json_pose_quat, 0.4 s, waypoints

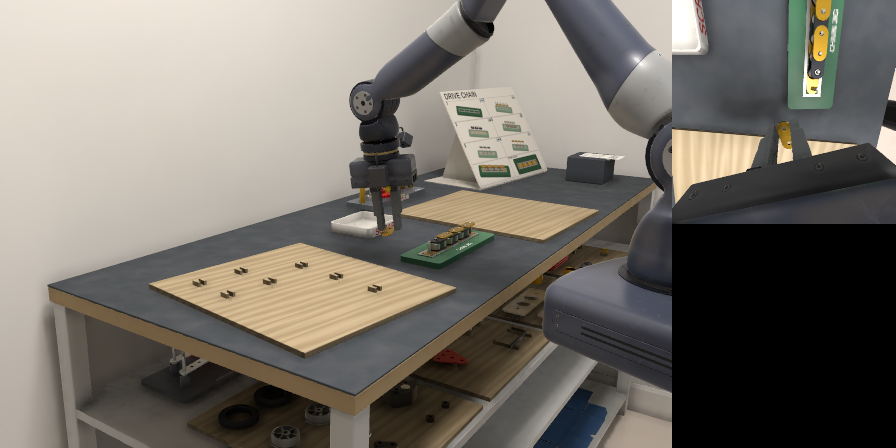R 542 116 76, -6 -13 -99, -80 -59 13, 19. Base. Camera -371 875 381, 79 -56 -25, -57 -82 1
{"arm": {"position": [0.542, 0.116, 0.076], "rotation": [0.071, 0.891, -0.448, 0.001], "gripper": 0.019}, "base": [0.000, 0.000, 0.000]}

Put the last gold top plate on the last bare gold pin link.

{"arm": {"position": [0.521, 0.049, 0.072], "rotation": [0.015, 0.829, -0.559, 0.002], "gripper": 0.000}}
